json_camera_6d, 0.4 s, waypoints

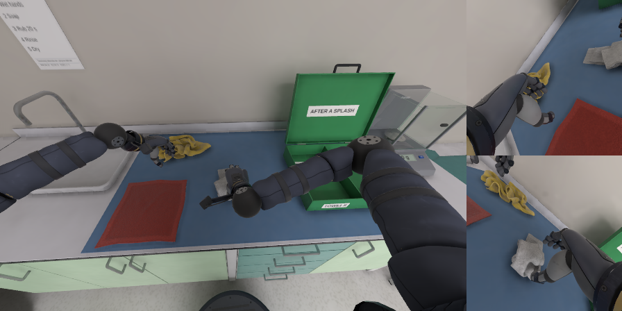R -10 115 601, -6 46 88, -16 -88 45, 76, tips 15 4 125, 21 93 126, 4 95 125, -13 95 122, -27 96 107. L -273 14 633, 4 68 73, -45 66 -60, 46, tips 15 -17 124, 21 -77 125, 4 -77 125, -12 -78 122, -28 -80 109. Base. Head -6 43. Camera 1477, 0 -73 -68
{"right": {"position": [-0.010, 0.115, 0.601], "rotation": [-0.985, 0.117, -0.125, -0.161, -0.879, 0.449], "gripper": 0.076, "thumb": [0.015, 0.004, 0.125], "index": [0.021, 0.093, 0.126], "middle": [0.004, 0.095, 0.125], "ring": [-0.013, 0.095, 0.122], "little": [-0.027, 0.096, 0.107]}, "left": {"position": [-0.273, 0.014, 0.633], "rotation": [0.895, 0.303, -0.328, -0.445, 0.664, -0.600], "gripper": 0.046, "thumb": [0.015, -0.017, 0.124], "index": [0.021, -0.077, 0.125], "middle": [0.004, -0.077, 0.125], "ring": [-0.012, -0.078, 0.122], "little": [-0.028, -0.080, 0.109]}, "base": [0.000, 0.000, 0.000], "head": [-0.099, 0.750]}

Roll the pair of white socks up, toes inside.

{"right": {"position": [-0.033, 0.146, 0.637], "rotation": [-0.984, 0.120, -0.129, -0.166, -0.881, 0.443], "gripper": 0.080, "thumb": [0.015, -0.001, 0.125], "index": [0.021, 0.094, 0.125], "middle": [0.003, 0.094, 0.125], "ring": [-0.013, 0.095, 0.122], "little": [-0.027, 0.096, 0.107]}, "left": {"position": [-0.272, 0.014, 0.632], "rotation": [0.895, 0.304, -0.328, -0.446, 0.665, -0.600], "gripper": 0.045, "thumb": [0.015, -0.017, 0.124], "index": [0.021, -0.077, 0.125], "middle": [0.004, -0.077, 0.125], "ring": [-0.012, -0.078, 0.122], "little": [-0.028, -0.081, 0.109]}, "base": [0.000, 0.000, 0.000], "head": [-0.099, 0.750]}
